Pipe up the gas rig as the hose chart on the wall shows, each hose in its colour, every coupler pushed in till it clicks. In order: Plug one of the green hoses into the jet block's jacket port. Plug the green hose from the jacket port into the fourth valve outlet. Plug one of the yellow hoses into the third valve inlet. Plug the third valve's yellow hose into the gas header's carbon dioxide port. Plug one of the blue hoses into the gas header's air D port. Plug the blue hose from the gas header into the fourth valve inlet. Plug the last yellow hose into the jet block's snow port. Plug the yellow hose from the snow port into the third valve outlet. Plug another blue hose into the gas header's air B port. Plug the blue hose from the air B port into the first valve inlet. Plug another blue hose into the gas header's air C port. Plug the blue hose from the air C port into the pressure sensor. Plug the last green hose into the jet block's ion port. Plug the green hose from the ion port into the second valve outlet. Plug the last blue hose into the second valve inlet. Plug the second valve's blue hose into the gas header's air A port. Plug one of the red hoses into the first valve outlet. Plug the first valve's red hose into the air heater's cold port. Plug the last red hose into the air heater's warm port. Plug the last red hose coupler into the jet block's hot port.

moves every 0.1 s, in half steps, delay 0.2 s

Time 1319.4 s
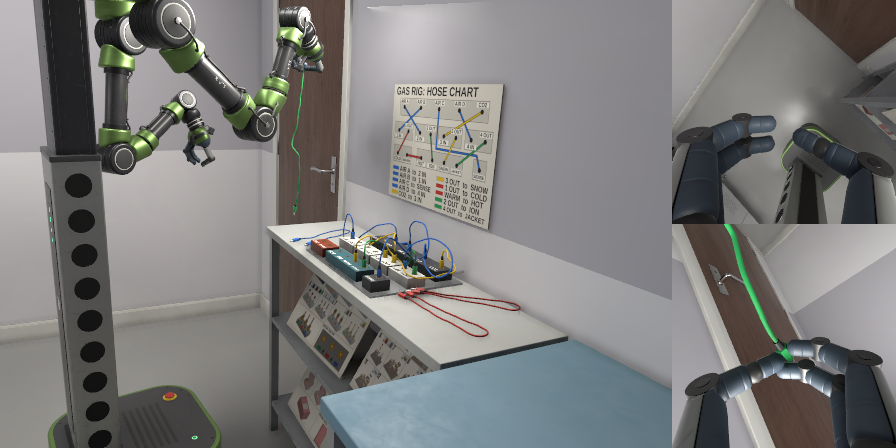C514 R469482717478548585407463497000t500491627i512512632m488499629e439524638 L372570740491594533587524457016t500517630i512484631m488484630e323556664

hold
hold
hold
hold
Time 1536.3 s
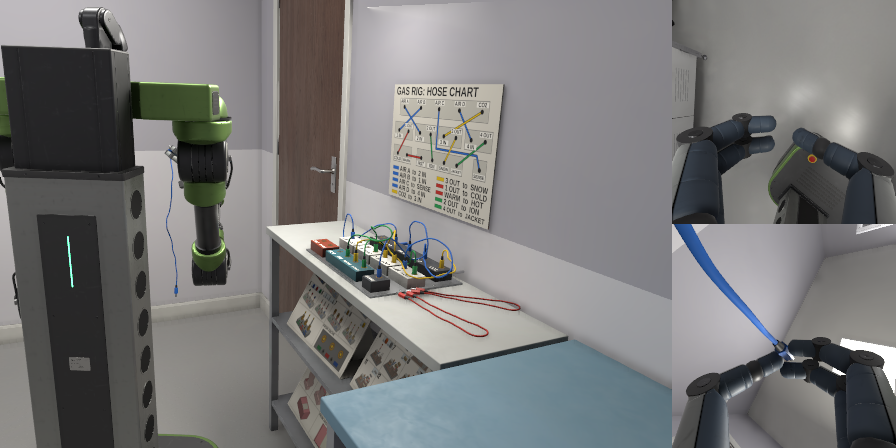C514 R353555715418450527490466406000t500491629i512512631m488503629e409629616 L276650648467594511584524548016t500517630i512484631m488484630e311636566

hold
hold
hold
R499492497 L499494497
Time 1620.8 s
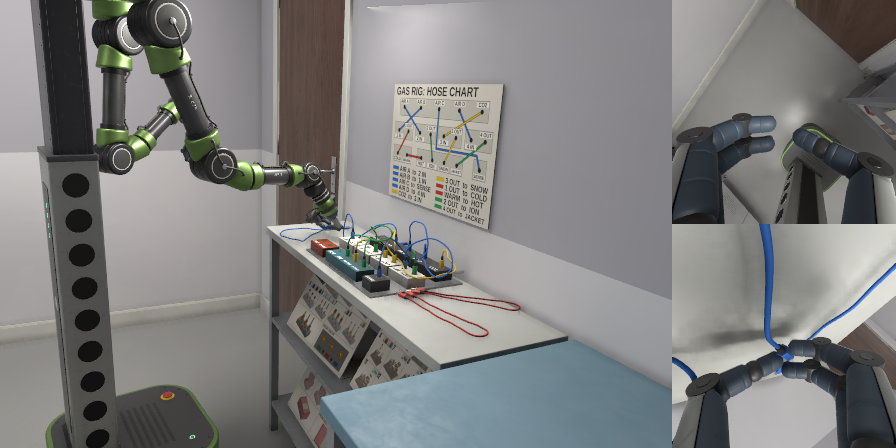C514 R494614694509577563421467552001t500490629i512513631m488504629e414551609 L369570741491594533587524457016t500517630i512484631m488484630e321557665

R467392472518520509500t500504498
R462392465523524512500t500505497i500491495m500499499
R464400457530532515500m500498499
R469410451537540519500t500506496i500490494m500497499
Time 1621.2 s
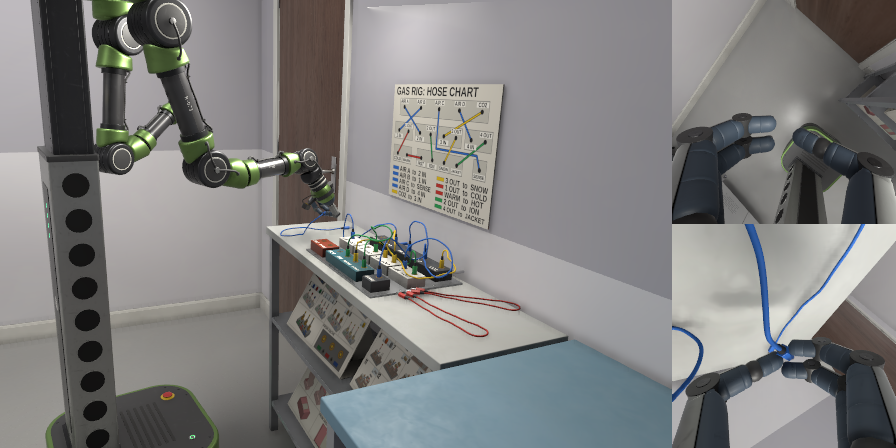C514 R492600692511574566426462555001t500491629i512513631m488504629e410553604 L369570741491594533587524457016t500517630i512484631m488484630e321557665

R479424449542546524500t500507496i500489494m500497499
R487436451544548524500t500508496i500488493m500497499
R492448453544548524500t500507496
R497456453544548524500t500506497
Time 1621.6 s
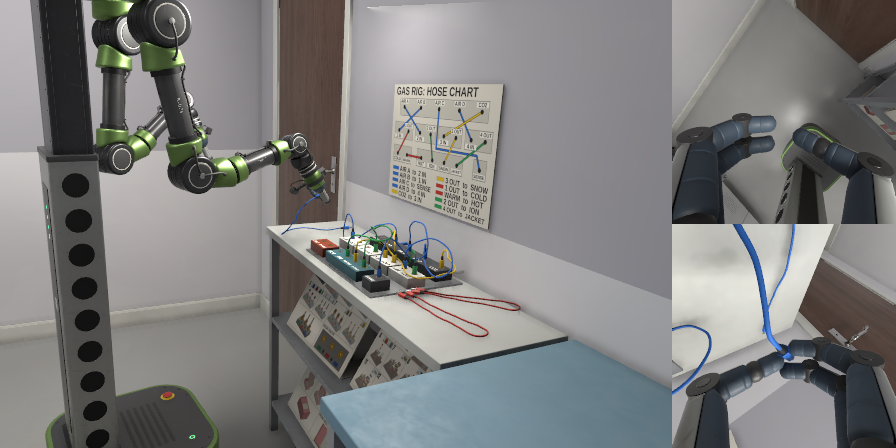C514 R486585685520562576443444560000t500492628i512513631m488502628e402556596 L369570741491594533587524457016t500517630i512484631m488484630e321557665

R499462454544548524500t500502500i500490495m500501501
R502464456543550526500t500501500i500491495m500502501
R504468457543550526500
R506470458543550526500
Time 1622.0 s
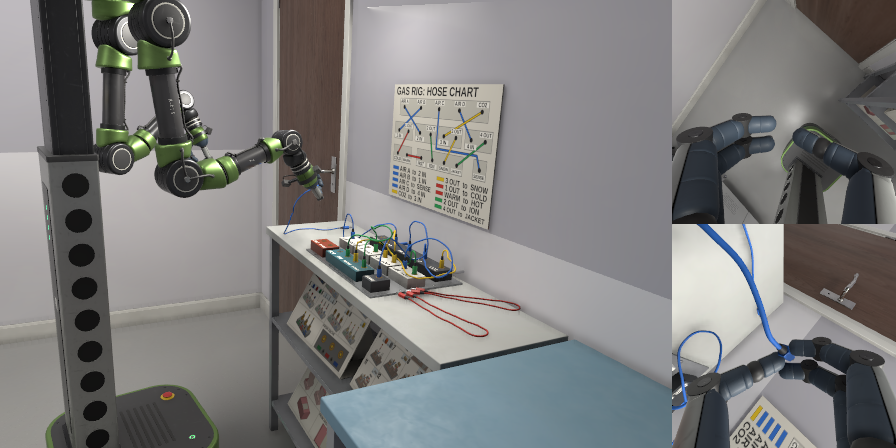C514 R486577677534546582468423556000t500492628i512513632m488501628e395557590 L369570741491594533587524457016t500517630i512484631m488484630e321557665

R506472458543548526500t500503499
R507474459542548528500
R507476459542548528500
R509478460542548528500
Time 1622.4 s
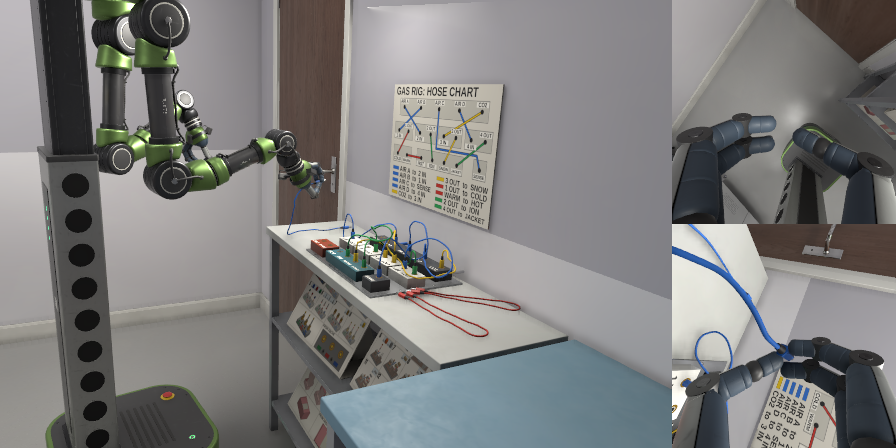C514 R488571671552533579495409541000t500490629i512512632m488503629e390558585 L369570741491594533587524457016t500517630i512484631m488484630e321557665

R509480460541548530500
R511480461541548530500
R511482461543548531500
R513486462543548531500
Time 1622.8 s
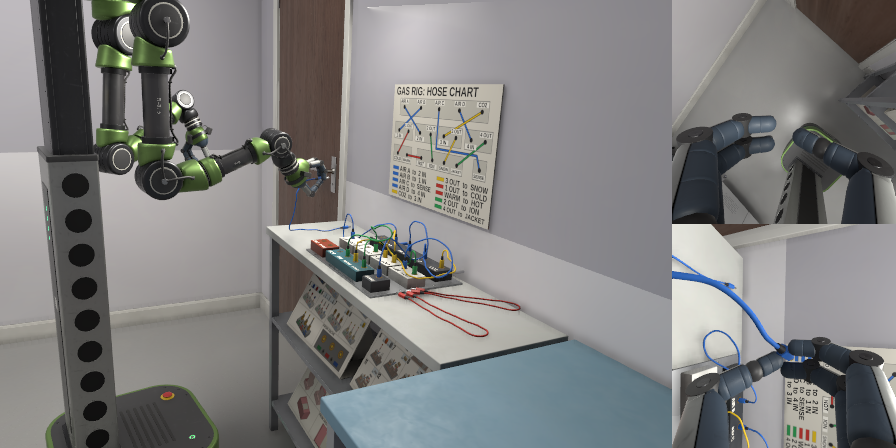C514 R490567663569524568521403513000t500490629i512512632m488503629e384557582 L369570741491594533587524457016t500517630i512484631m488484630e321557665

R513488462542548533500
R515490463542546533500
R517492462542546533500
R517496462542544533500
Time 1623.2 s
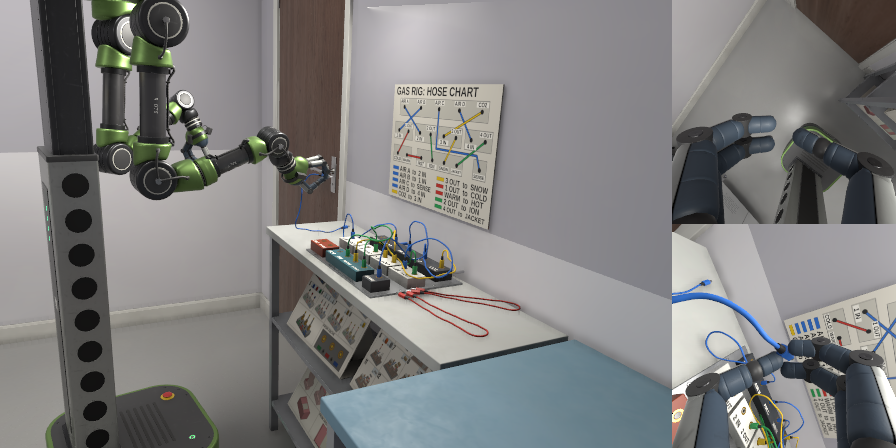C514 R493565657582524552538409482000t500490629i512512632m488503629e382557581 L369570741491594533587524457016t500517630i512484631m488484630e321557665

R520498461541544534500
R522500462543544535500
R524502463543544535500
R524506463543542535500
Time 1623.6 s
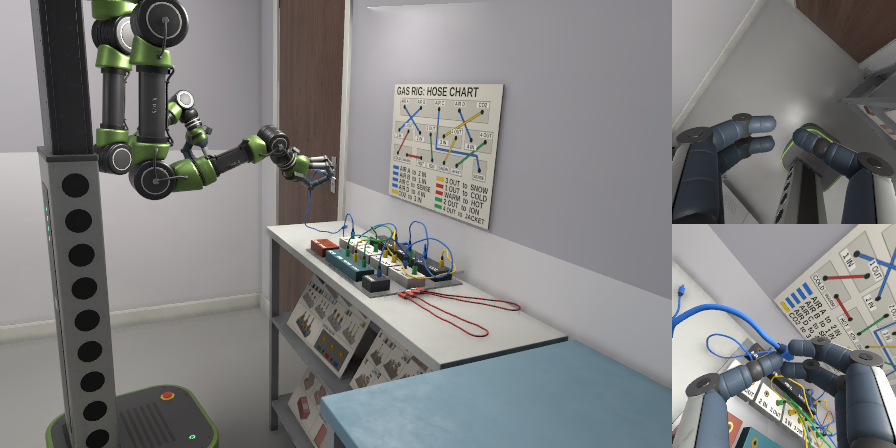C514 R496565651588529539545423455000t500490629i512512632m488503629e382557581 L369570741491594533587524457016t500517630i512484631m488484630e321557665

R526508462543542535500
R527512460544540536500
R529516461544540536500
R530520459544540536500
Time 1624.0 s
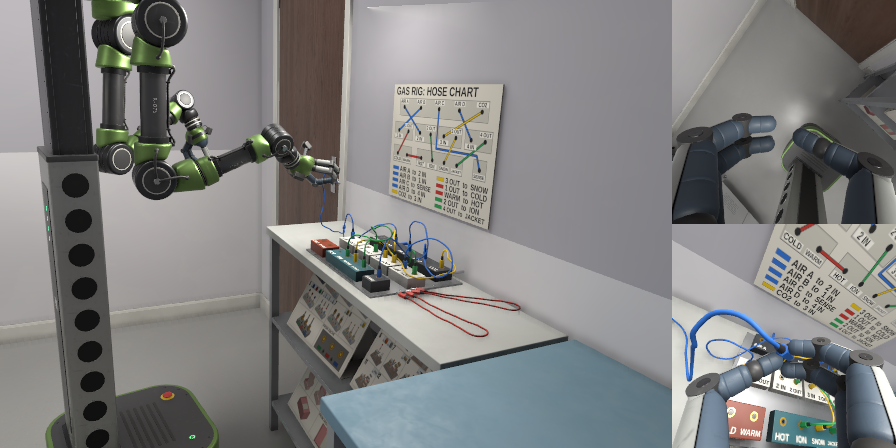C514 R500566645589539525544446428000t500490629i512512632m488503629e383557582 L369570741491594533587524457016t500517630i512484631m488484630e321557665

R530524459545538539500
R531528457545538539500
R533540456546536537500
R533554456544534536500
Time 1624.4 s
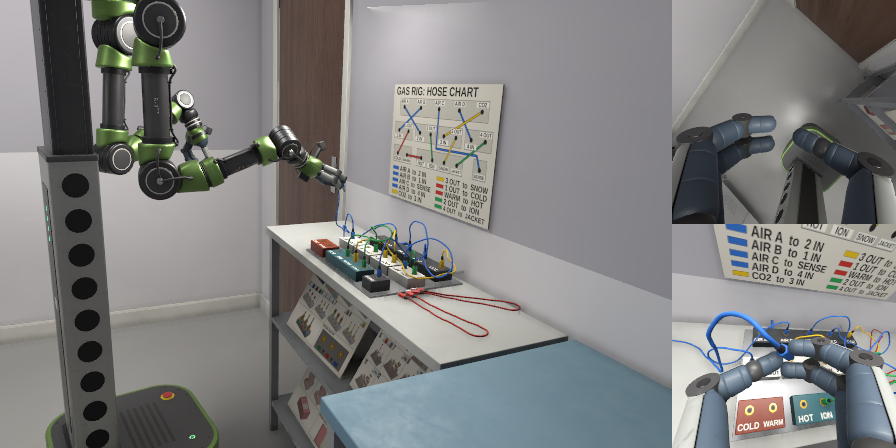C514 R505569638583552517534476409000t500490629i512512632m488503629e386558584 L369570741491594533587524457016t500517630i512484631m488484630e321557665

R532576460540530532500
R528594467534524526500
R525608477529518522500
R522610484524514519500
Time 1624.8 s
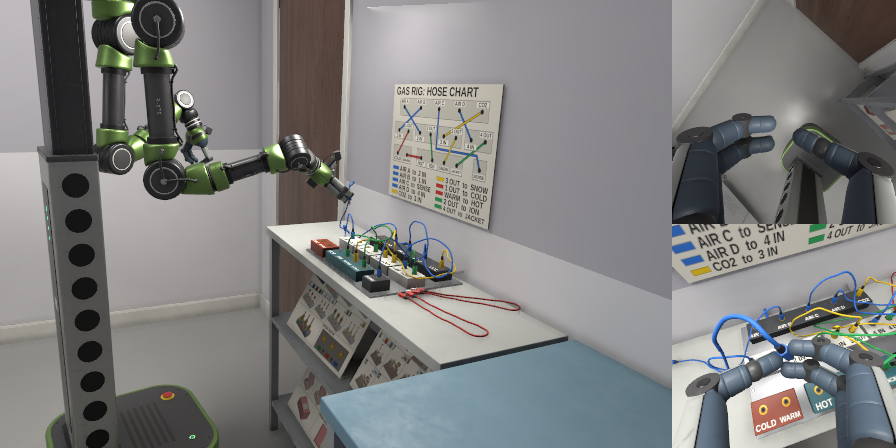C514 R510578631574565516517506402000t500490629i512512632m488503629e389558585 L369570741491594533587524457016t500517630i512484631m488484630e321557665

R517596493520512514500
R513576497512510511500i500491494
R505546498508506506500t500505498i500490494m500499500
R501522498t500503499i500491494m500501500
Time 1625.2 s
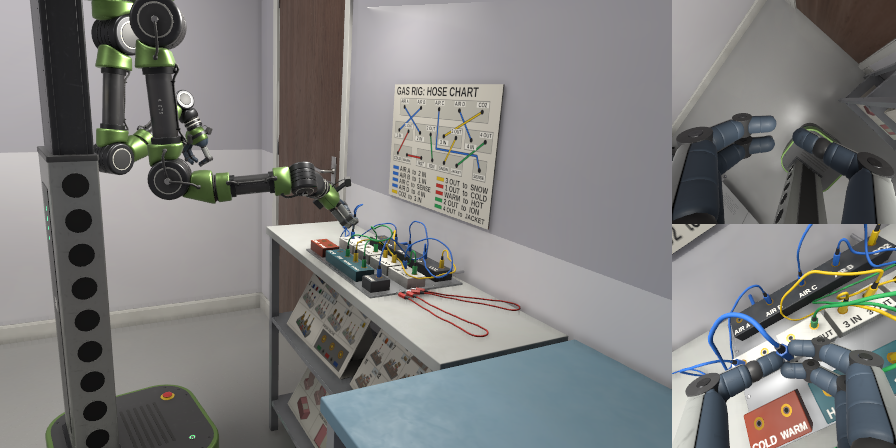C514 R514596628568571520506522403000t500490629i512512632m488503629e393558586 L369570741491594533587524457016t500517630i512484631m488484630e321557665

Rm500501500
hold
hold
R516504504
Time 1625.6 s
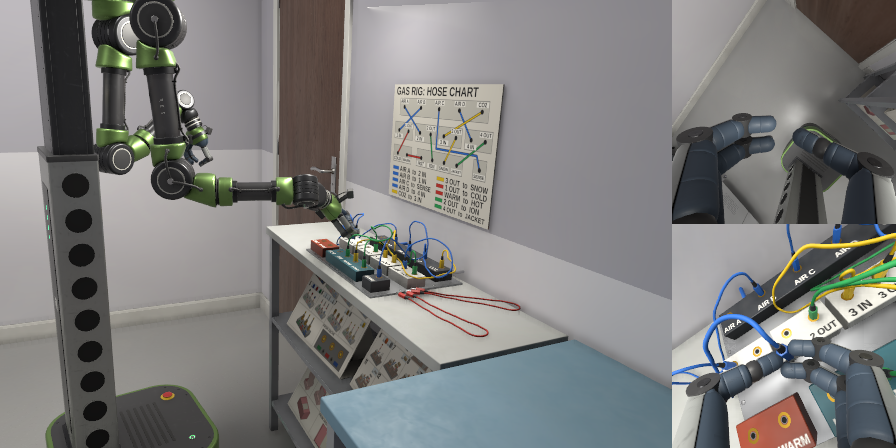C514 R515602628566572521503525403000t500490630i512512632m488503629e394558586 L369570741491594533587524457016t500517630i512484631m488484630e321557665

R532508507497500501500
R545514509
R546518510
R537520510497500501500
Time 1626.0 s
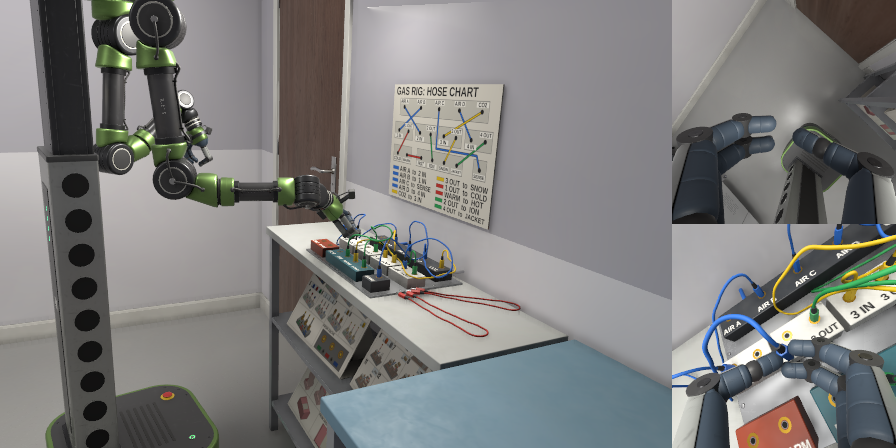C514 R517602629566572521503525403001t500490630i512512632m488504629e396557586 L369570741491594533587524457016t500517630i512484631m488484630e321557665

R527520509
R512518506499500502500
R504512505
R501510503
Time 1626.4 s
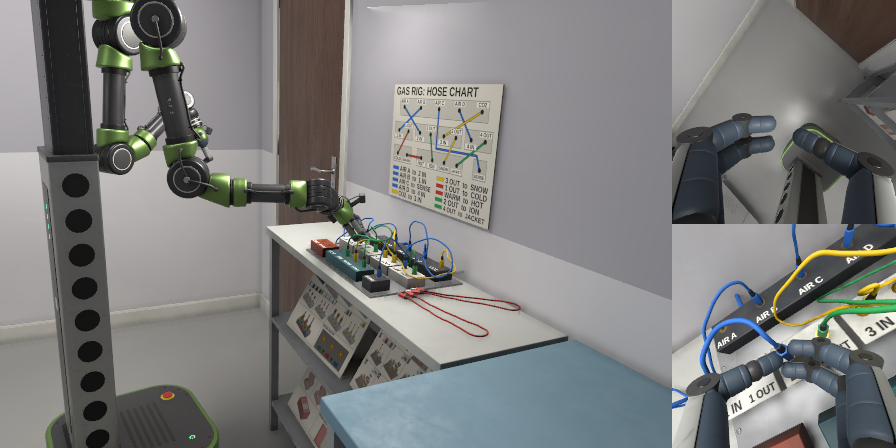C514 R525606631566573519503523403001t500490630i512512632m488504629e405556588 L370570741491594533587524457016t500517630i512484631m488484630e321557665

R499508502
R498508499498500504500
R496508498496500507500
R495506497494500512500
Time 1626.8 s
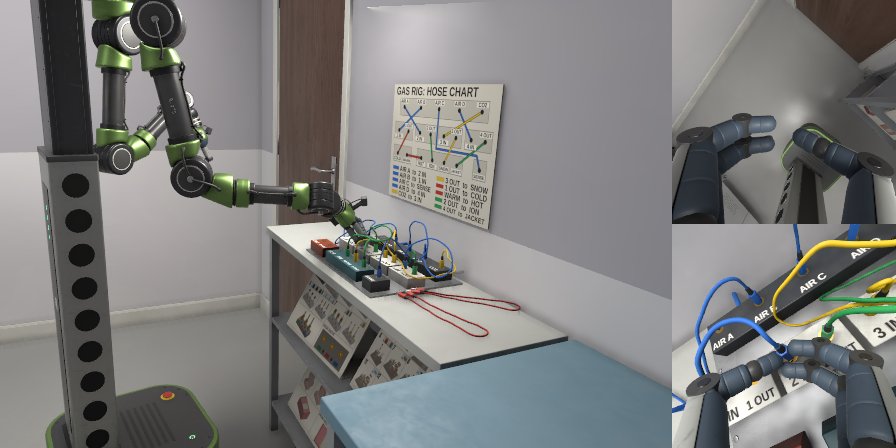C514 R525608631565573519502524403001t500490630i512512631m488504629e406556588 L369570741491594533587524457016t500517630i512484631m488484630e321557665

R492506498493500514500m500499499
Rt500505498i500490494m500498499
R494508499496500507500t500506497m500497499
Rt500507496i500489493m500497499
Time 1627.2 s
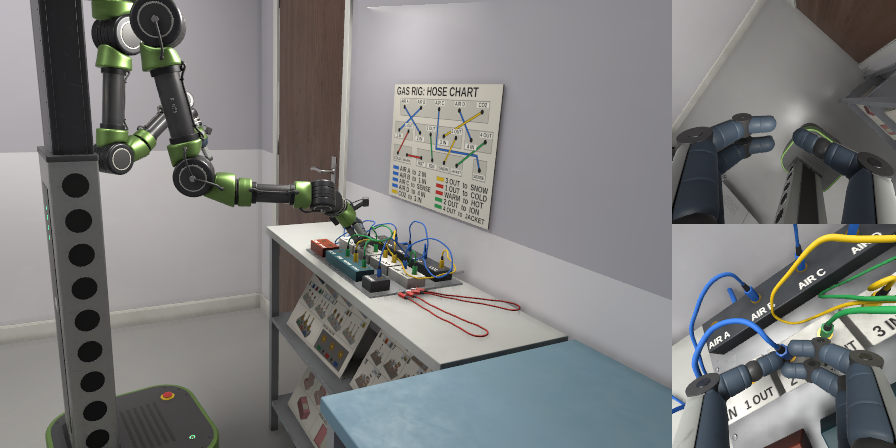C514 R525609631561578517501521402001t500490630i512512631m488504628e408556588 L369570741491594533587524457016t500517630i512484631m488484630e321557665

R496506498t500508496i500488493m500497499
Rt500509495i500487492
Rm500498499
R496504500
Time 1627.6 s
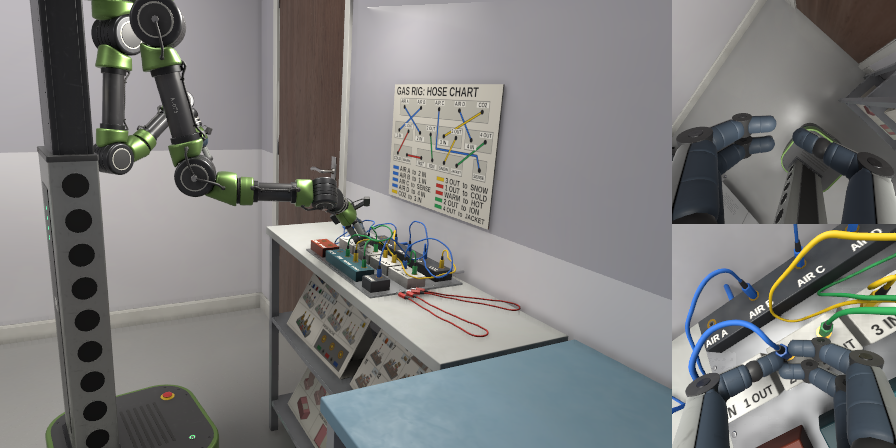C514 R525609631560579516501520402000t500491629i512512631m488501627e408556589 L369570741491594533587524457016t500517630i512484631m488484630e321557665

R496500500t500510493i500489495
R494498499
hold
R495498497
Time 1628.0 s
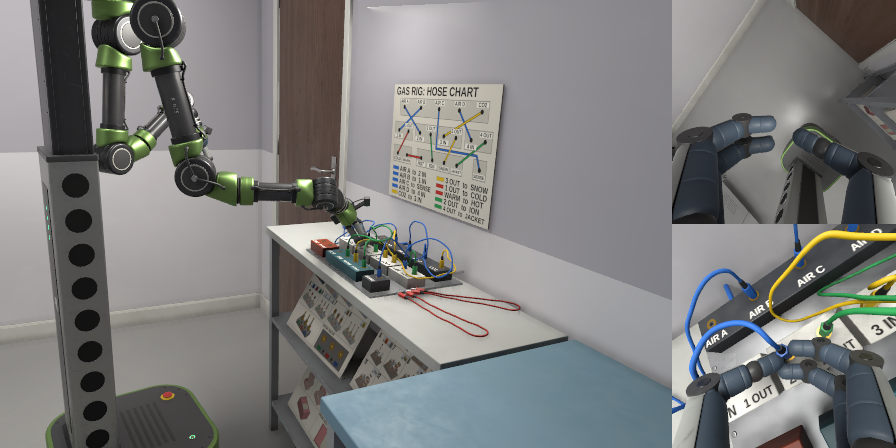C514 R525609631559579516501520402000t500492628i512513632m488501627e408556589 L369570741491594533587524457016t500517630i512484631m488484630e321557665

R495500497t500505497i500491495m500500501
Rt500503499i500493497m500502502
R496502500
R496502498
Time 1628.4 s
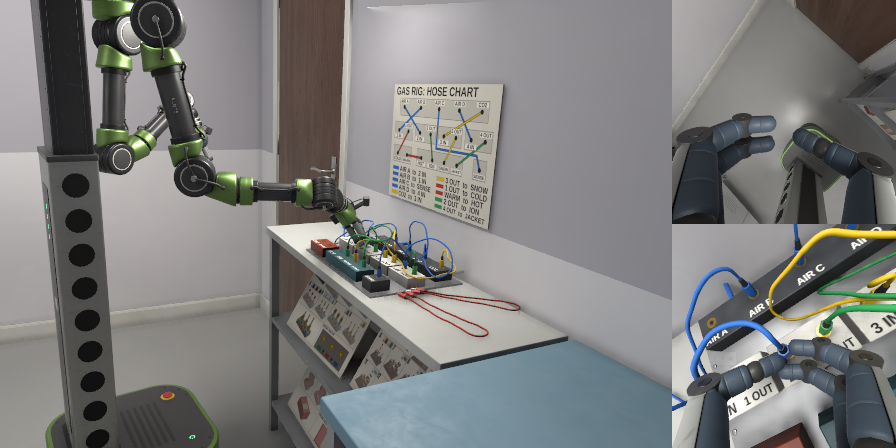C514 R524609631559579516501520402000t500493627i512513632m488501627e407556588 L369570741491594533587524457016t500517630i512484631m488484630e321557665

Rt500505498i500491496m500500499
R499504497t500506496i500491495m500499499
Rt500507496i500490495m500498499
R500506500t500508495i500489494m500497499
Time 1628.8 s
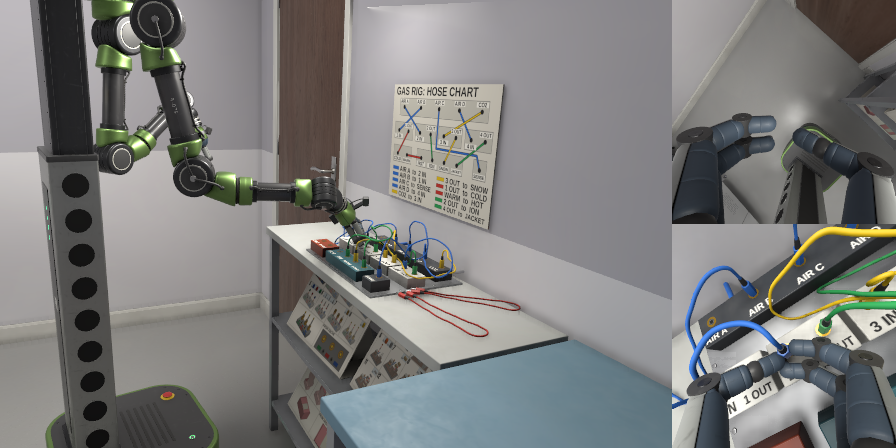C514 R524609631559579516501520402000t500492628i512513632m488502628e407556588 L369570741491594533587524457016t500517630i512484631m488484630e321557665

Rt500509495i500488494
R500508500
Rm500498499
hold
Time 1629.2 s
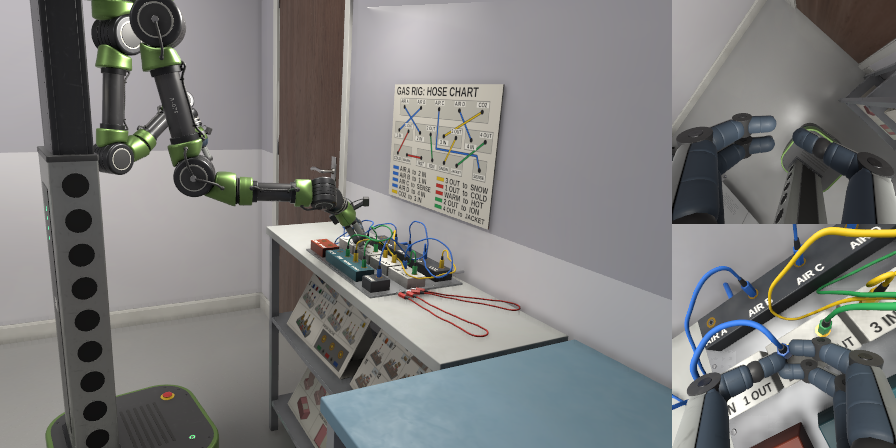C514 R524609631559579516501520402000t500493628i512513632m488501628e407556588 L369570741491594533587524457016t500517630i512484631m488484630e321557665

hold
R498502499
R498496499498498499500
R498494499491486495500
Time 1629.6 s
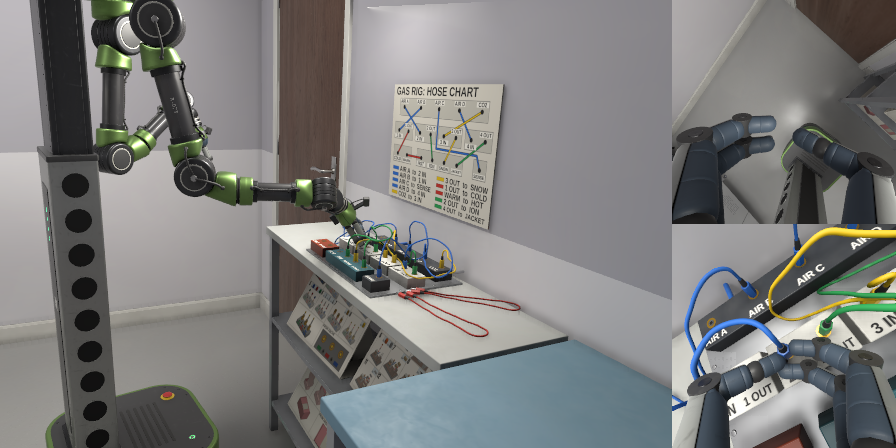C514 R524609631559579516501520402000t500493628i512513632m488501628e408556589 L369570741491594533587524457016t500517630i512484631m488484630e321557665

R500494500484472492500
R501496498487474491500t500507495i500489494
Rt500504498i500491496m500501501
R500502500496494498500t500503499i500492496m500502501
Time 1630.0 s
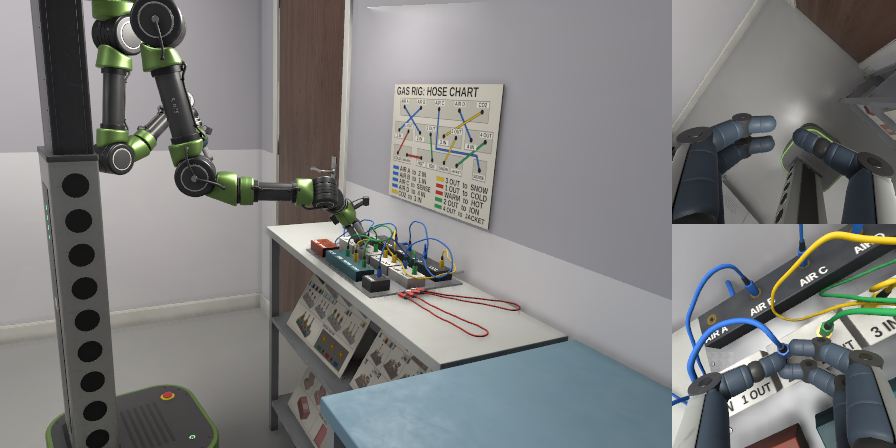C514 R524609631560578517510514401000t500493628i512513632m488501628e409556589 L370570741491594533587524457016t500517630i512484631m488484630e321557665

hold
R499504502
R497504501499500502500t500504498
R498504499t500504497m500499500
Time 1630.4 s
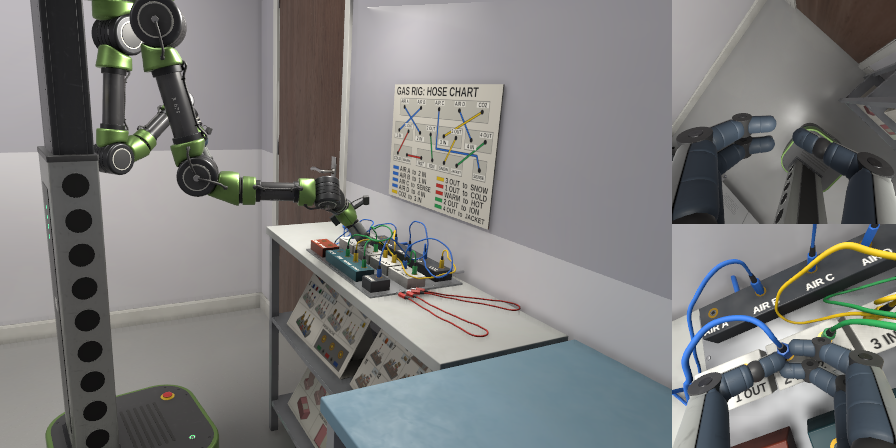C514 R525609631560578518515512402000t500492629i512513632m488502629e409555589 L369570740491594533587524457016t500517630i512484631m488484630e321557665

Rt500505496i500491495m500499499
Rt500506496i500490495m500498499
R496504498499500502500t500507496m500497499
R496506498t500508495i500489494m500497498
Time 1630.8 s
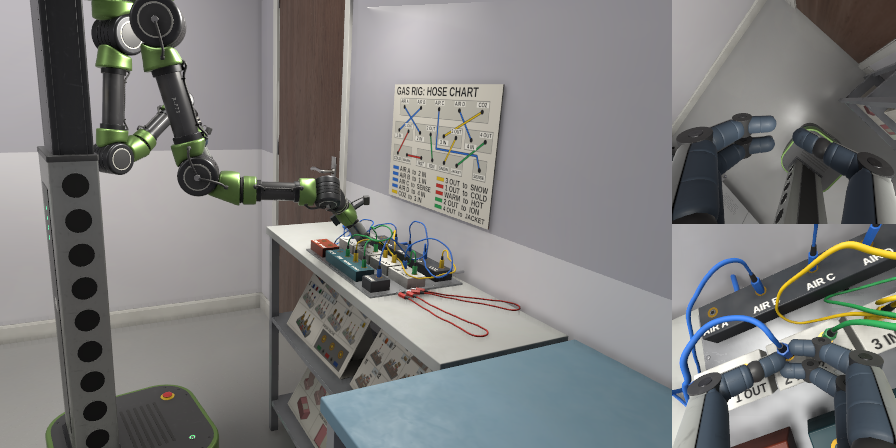C514 R525609631560578518515511402000t500493628i512513632m488502629e410555589 L369570741491594533587524457016t500517630i512484631m488484630e321557665

R496508500t500509495i500488494m500497498
Rm500497498
R498510499
R496510498
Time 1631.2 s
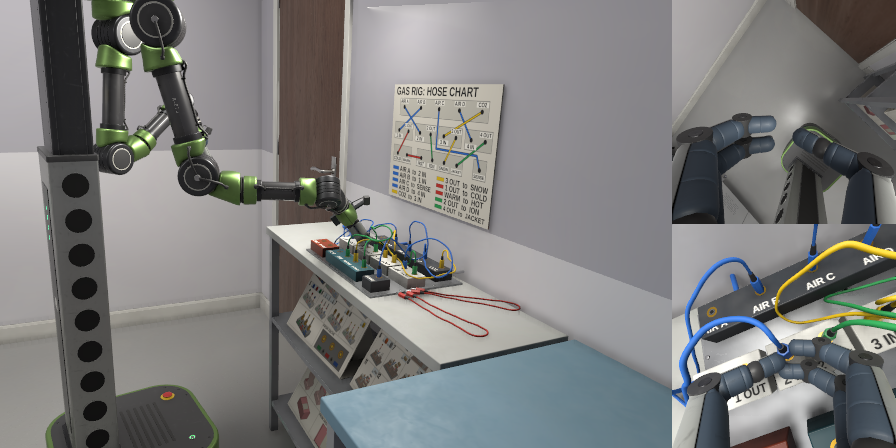C514 R525609631560578518515511402000t500493628i512513632m488501628e410555589 L369570741491594533587524457016t500517630i512484631m488484630e321557665

R496510498
hold
hold
R496506498
R496502498
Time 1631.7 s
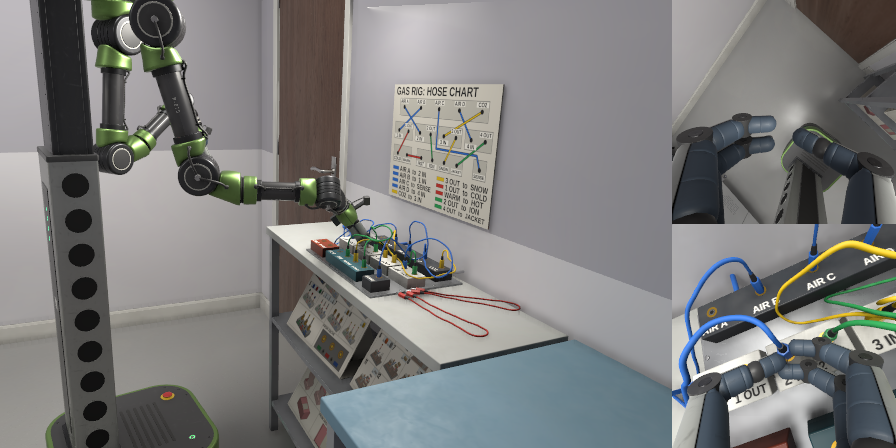C514 R525609631560578518515511402000t500493628i512513632m488501627e410555589 L369570741491594533587524457016t500517630i512484631m488484630e321557665

R496498498
R496494498
R496494498
R496492498t500507495i500489494m500499499
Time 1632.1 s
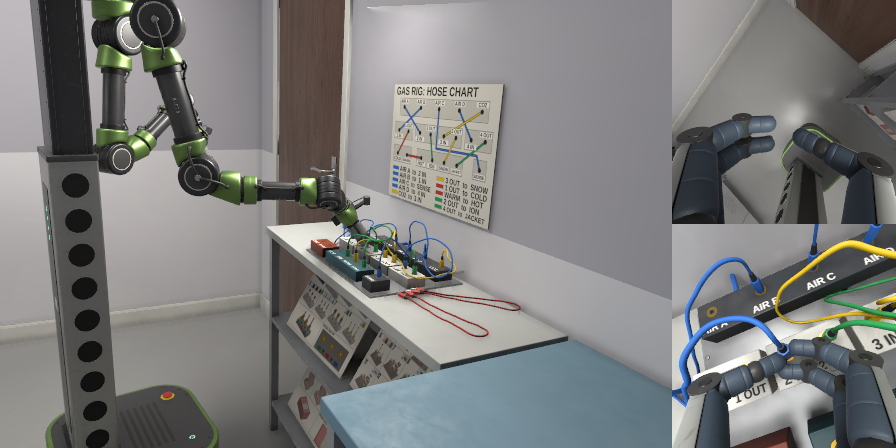C514 R525609631559579517515511402000t500493628i512513632m488501627e410555589 L369570741491594533587524457016t500517630i512484631m488484630e321557665

Rt500504498i500491496m500501501
Rt500503499i500492496m500502501
hold
hold
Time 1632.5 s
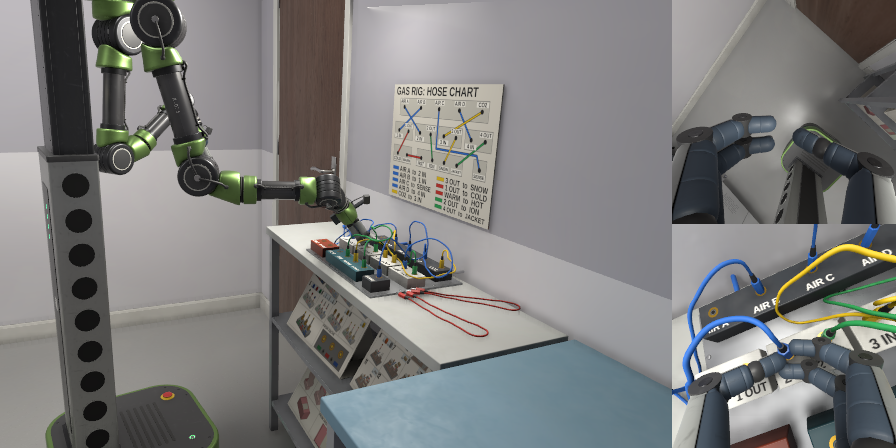C514 R525608631559579517515511402000t500493628i512513632m488502628e410555589 L369570741491594533587524457016t500517630i512484631m488484630e321557665

R500500500505502489500t500504498
R500500500512502481500
R498502499
R498502499506502488500
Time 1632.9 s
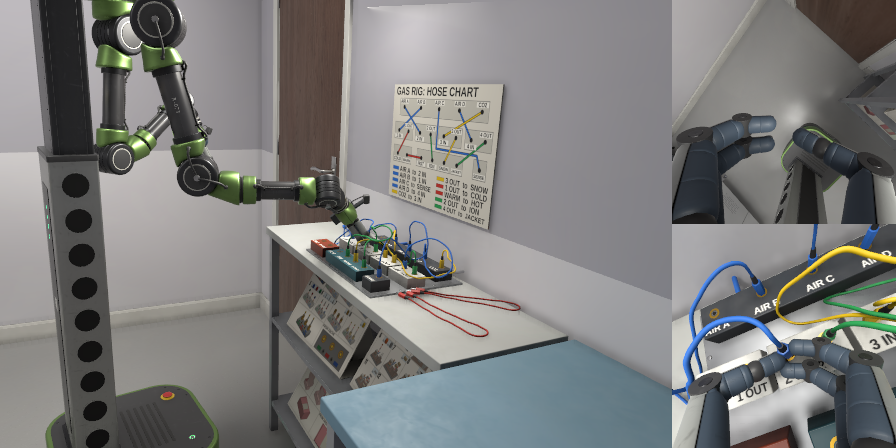C514 R525608631562576519514513402000t500493629i512513632m488503629e408556588 L370570741491594533587524457016t500517630i512484631m488484630e321557665

R496504498
R498506499
R497504501
hold
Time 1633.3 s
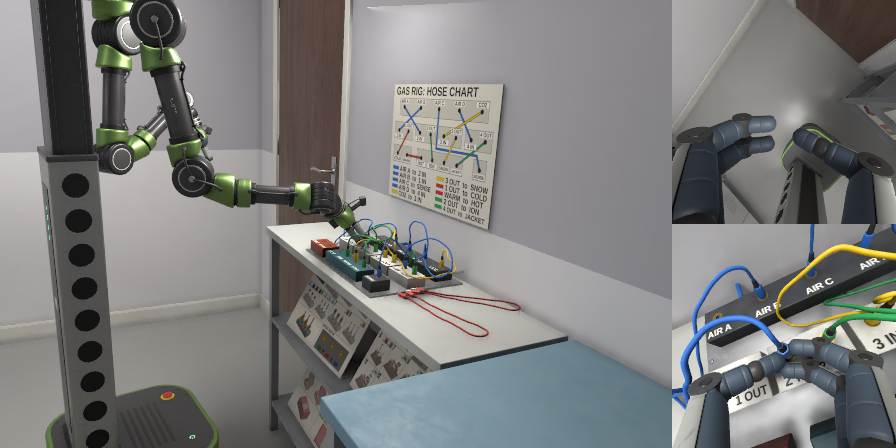C514 R525609631566572520514515402000t500493628i512513632m488503629e407556588 L369570740491594533587524457016t500517630i512484631m488484630e321557665

Rt500504497m500499500
R499500497
hold
R501500498t500504498
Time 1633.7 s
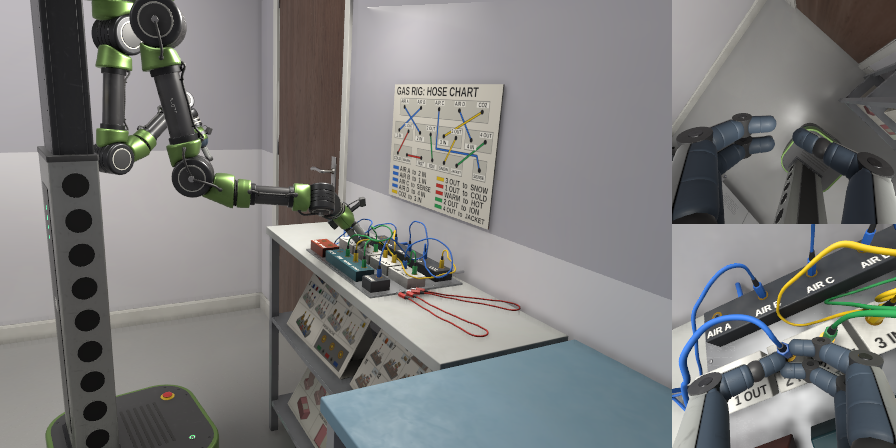C514 R525609631567572520514515402000t500493628i512513632m488502629e406556588 L369570741491594533587524457016t500517630i512484631m488484630e321557665

R500502500
hold
R498504499
R498504499t500506497i500492496
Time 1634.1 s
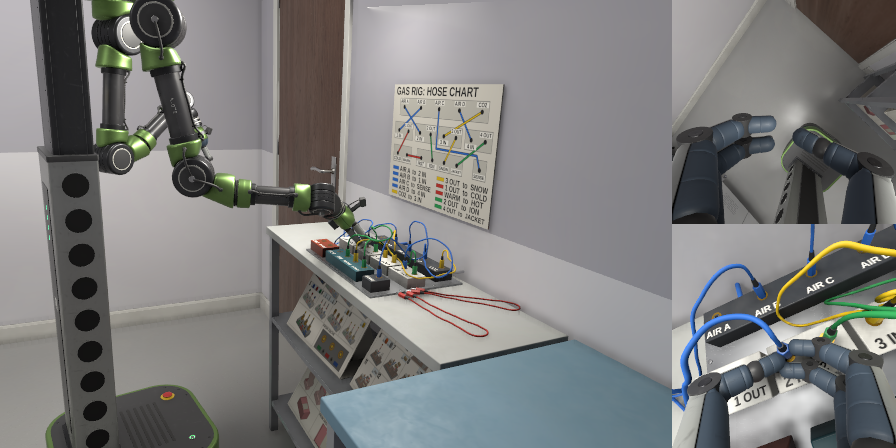C514 R525610631567572520514515402000t500492628i512513632m488502629e407556588 L369570741491594533587524457016t500517630i512484631m488484630e321557665

Rt500507496i500491495m500498499
R498504499t500508495i500490495
Ri500489494m500497498
Rt500509494i500488494m500497498
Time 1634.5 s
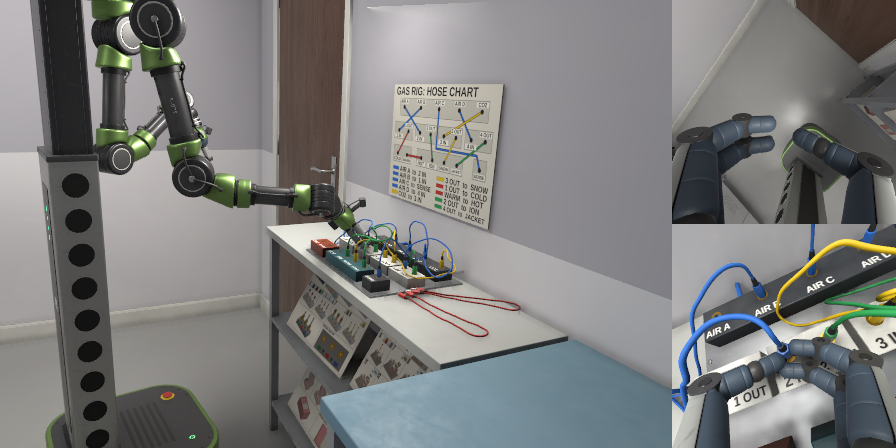C514 R525610631567572521514515402000t500493628i512513632m488502628e407556588 L369570741491594533587524457016t500517630i512484631m488484630e321557665

Rm500497498
hold
R498504499497500505500
R498504499493500510500
R498504499489500517500
R496504498486500518500
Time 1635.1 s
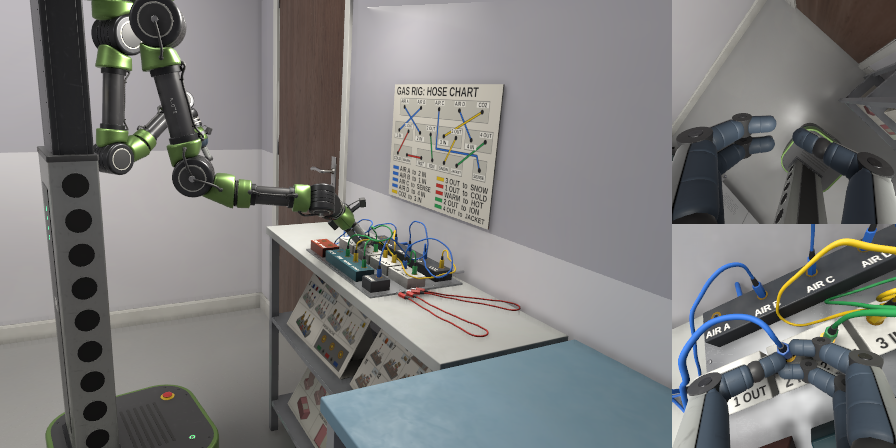C514 R525610631566572520514514402000t500493628i512513632m488501628e407556588 L369570741491594533587524457016t500517630i512484631m488484630e321557665

R497504496487500516500
R498506495492500512500
R496508494
R494508495
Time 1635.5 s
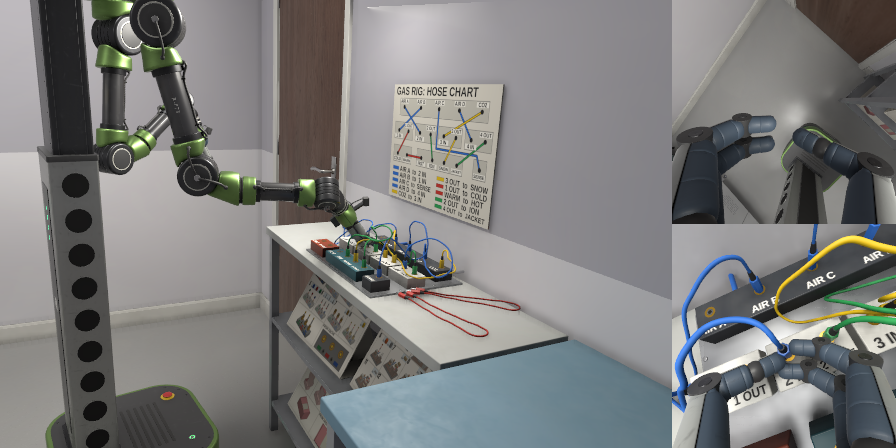C514 R525610631560578516513509401000t500493628i512513632m488501628e410555589 L369570741491594533587524457016t500517630i512484631m488484630e321557665

R493508496
R496508500
hold
R500504500
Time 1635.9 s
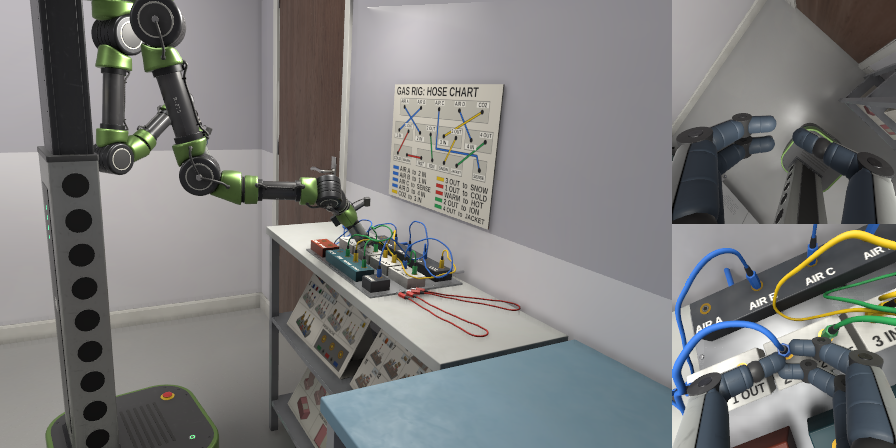C514 R525611631558580514513508401000t500493628i512513632m488501628e411555589 L369570741491594533587524457016t500517630i512484631m488484630e321557665

hold
R497504496
hold
hold
